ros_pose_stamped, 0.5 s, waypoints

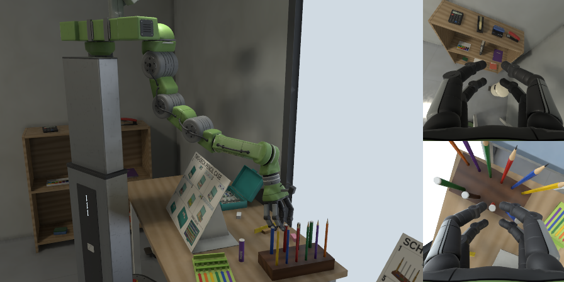R 85 -776 895, -4 -31 -95, -99 12 0, 21, tips 19 -18 146, 18 18 147, -18 18 147, -18 -18 147. L 379 619 1322, 42 61 -67, 90 -35 25, 25, tips 18 21 147, 18 -20 147, -18 -20 147, -18 20 147. Base. Camera -998 -1326 1489, 76 60 -24, 62 -78 0
right_pose: {position: {x: 0.0846, y: -0.7757, z: 0.8949}, orientation: {x: 0.656, y: -0.738, z: 0.107, w: 0.120}}
right_gripper: {position: 0.0205}
right_thumb: {thumb_x: 0.0186, thumb_y: -0.0184, thumb_z: 0.1465}
right_index: {index_x: 0.0184, index_y: 0.0181, index_z: 0.1468}
right_middle: {middle_x: -0.0184, middle_y: 0.0179, middle_z: 0.1468}
right_ring: {ring_x: -0.0184, ring_y: -0.0181, ring_z: 0.1469}
left_pose: {position: {x: 0.3794, y: 0.6194, z: 1.3222}, orientation: {x: -0.726, y: -0.555, z: -0.385, w: 0.126}}
left_gripper: {position: 0.0250}
left_thumb: {thumb_x: 0.0184, thumb_y: 0.0205, thumb_z: 0.1468}
left_index: {index_x: 0.0184, index_y: -0.0205, index_z: 0.1468}
left_middle: {middle_x: -0.0184, middle_y: -0.0205, middle_z: 0.1468}
left_ring: {ring_x: -0.0184, ring_y: 0.0204, ring_z: 0.1468}
base: {forward: 0.0000, left: 0.0000, turn_left: 0.000}

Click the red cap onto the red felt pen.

right_pose: {position: {x: 0.0858, y: -0.7735, z: 0.9172}, orientation: {x: 0.658, y: -0.740, z: 0.089, w: 0.103}}
right_gripper: {position: 0.0002}
right_thumb: {thumb_x: 0.0186, thumb_y: -0.0081, thumb_z: 0.1465}
right_index: {index_x: 0.0184, index_y: 0.0072, index_z: 0.1469}
right_middle: {middle_x: -0.0184, middle_y: 0.0071, middle_z: 0.1469}
right_ring: {ring_x: -0.0184, ring_y: -0.0067, ring_z: 0.1469}
left_pose: {position: {x: 0.3794, y: 0.6199, z: 1.3220}, orientation: {x: -0.726, y: -0.555, z: -0.385, w: 0.126}}
left_gripper: {position: 0.0251}
left_thumb: {thumb_x: 0.0184, thumb_y: 0.0208, thumb_z: 0.1471}
left_index: {index_x: 0.0184, index_y: -0.0208, index_z: 0.1469}
left_middle: {middle_x: -0.0184, middle_y: -0.0208, middle_z: 0.1469}
left_ring: {ring_x: -0.0184, ring_y: 0.0207, ring_z: 0.1469}
base: {forward: 0.0000, left: 0.0001, turn_left: 0.000}
